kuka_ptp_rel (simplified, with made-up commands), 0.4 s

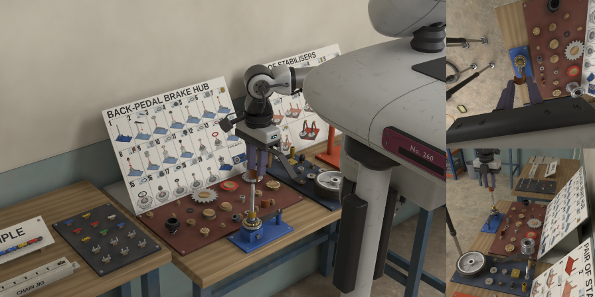R joints 67 107 -82 128 -71 86 -33, 606 1 202, 0 0 -100, 100 9 0, 25. Torso joints 658. Camera -442 791 948, 74 -49 -47, -55 -84 1

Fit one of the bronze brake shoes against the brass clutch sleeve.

PTP_REL {A1 -0.86, A2 -3.46, A3 -7.94, A4 1.83, A5 -7.73, A6 -4.24, A7 1.43}
GRIP(20.0)
